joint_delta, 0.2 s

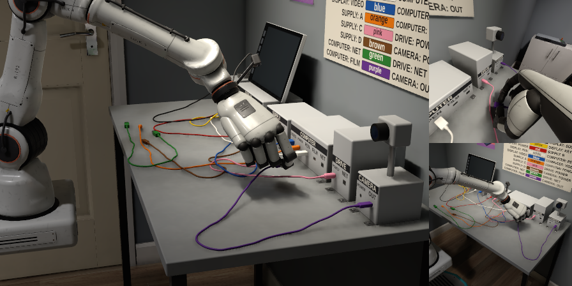R joints 23 7 108 -44 36 79, 642 -279 849, 39 12 -92, 21 -98 -4, 0, tips 23 51 155, 29 81 157, 9 64 89, -15 61 79, -31 60 72. Torso joints 290. Base. Camera 195 -1501 1327, 23 92 -31, 97 -24 -1

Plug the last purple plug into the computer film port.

R434506493396601643499t505520489i501481487m500500500r500501500l501499501 B500500500
